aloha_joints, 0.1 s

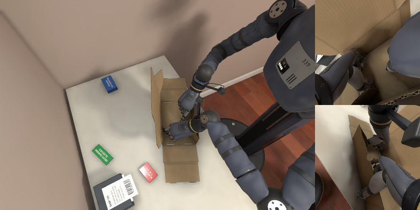R joints 26 22 -46 116 30 -83 11, 434 -26 18, -6 -6 -100, 70 70 -8, 68, tips 16 -8 123, 15 106 123, 6 44 74, -10 40 66, -21 39 60. L joints 56 36 -84 110 24 -73 78, 509 79 4, 0 -5 -100, -100 6 0, 29, tips 17 -16 107, 16 -77 107, 6 -43 74, -10 -40 66, -21 -39 60. Torso joints 732. Base. Camera 623 381 776, -4 -52 -85, -100 9 0
[0.976, 0.624, -1.458, 1.915, 0.421, -1.270, 1.355, 0.30, 0.017, -0.016, 0.107, 0.016, -0.077, 0.107, 0.006, -0.043, 0.074, -0.010, -0.040, 0.066, -0.021, -0.039, 0.060, 0.446, 0.382, -0.807, 2.018, 0.524, -1.446, 0.193, 0.71, 0.016, -0.008, 0.123, 0.015, 0.106, 0.123, 0.006, 0.044, 0.074, -0.010, 0.040, 0.066, -0.021, 0.039, 0.060, 0.732, 0.000, 0.000, 0.000]

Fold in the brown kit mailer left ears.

[0.990, 0.635, -1.475, 1.914, 0.429, -1.255, 1.362, 0.31, 0.017, -0.016, 0.107, 0.016, -0.078, 0.108, 0.006, -0.043, 0.074, -0.010, -0.040, 0.066, -0.021, -0.039, 0.060, 0.457, 0.368, -0.826, 1.973, 0.534, -1.482, 0.186, 0.55, 0.015, -0.008, 0.123, 0.018, 0.091, 0.127, 0.006, 0.044, 0.074, -0.010, 0.040, 0.066, -0.020, 0.039, 0.059, 0.732, 0.000, 0.000, 0.000]
